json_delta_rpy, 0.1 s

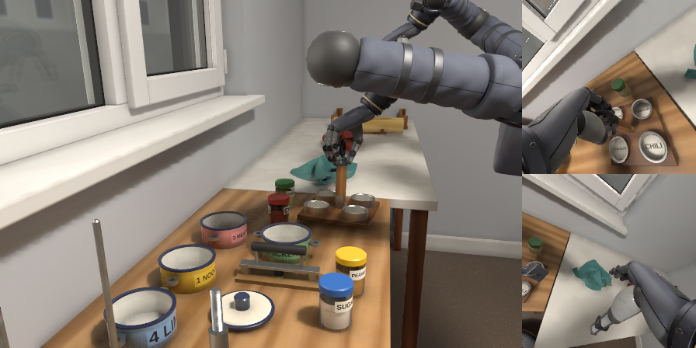R 432 -89 332, 0 0 -100, 100 0 0, 96, tips 15 -12 123, 21 106 124, 4 106 125, -13 107 122, -28 104 102. L 442 165 144, 2 3 -100, -86 -51 -3, 16, tips 15 -32 124, 21 -63 126, 2 -64 126, -13 -56 122, -27 -58 109. Camera -39 1083 413, 60 -75 -28, -78 -62 -3

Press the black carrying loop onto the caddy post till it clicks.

{"left": {"grip": 0.01}}
